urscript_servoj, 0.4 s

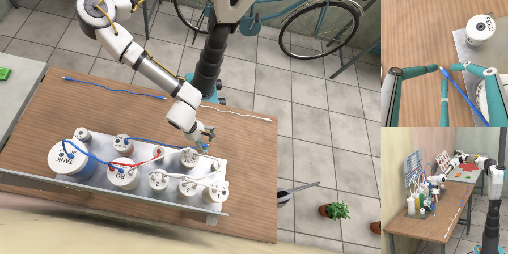R joints 89 54 -111 109 95 -44 111, 559 -146 62, 8 46 -88, 48 -79 -37, 30, tips 0 -21 200, 19 10 199, -19 11 200. Torso joints 365. Base. Camera 808 -358 909, -36 17 -92, 13 98 13
servoj([1.5600, 0.9438, -1.9427, 1.9102, 1.6655, -0.7649, 1.9349])
rq_move(211)
set_thumb([0.000, -0.021, 0.200])
set_index([0.019, 0.010, 0.199])
set_middle([-0.019, 0.011, 0.200])
set_torso([0.365])
set_base([0.000, 0.000, 0.0000])

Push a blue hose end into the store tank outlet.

servoj([1.5136, 0.9325, -1.9730, 1.8907, 1.6571, -0.6893, 1.8946])
set_torso([0.367])
